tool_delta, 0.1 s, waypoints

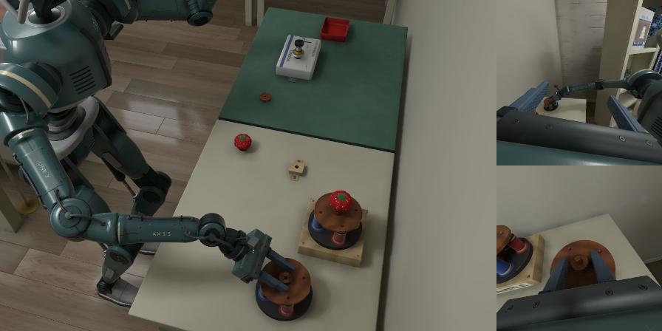R 82 1019 536, 80 54 -27, -32 0 -95, 44. L -103 612 1110, -17 7 -98, -96 23 18, 110. Base. Camera 1947, 0 76 65, 100 0 0

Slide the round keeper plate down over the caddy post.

R502497471500500501538 L500500500 B500500500
